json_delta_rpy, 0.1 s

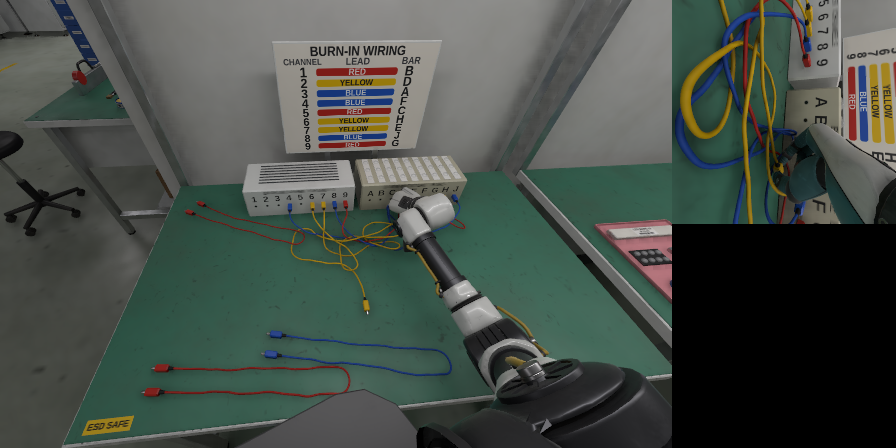R 551 -511 839, 29 -60 -74, 90 44 0, 2, tips 15 35 123, 16 60 125, 7 44 67, -10 40 59, -21 40 54. Base. Head -25 44. Camera 87 -40 1435, 62 -30 -73, -42 -91 2

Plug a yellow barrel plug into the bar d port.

{"arm": {"grip": 0.00}}
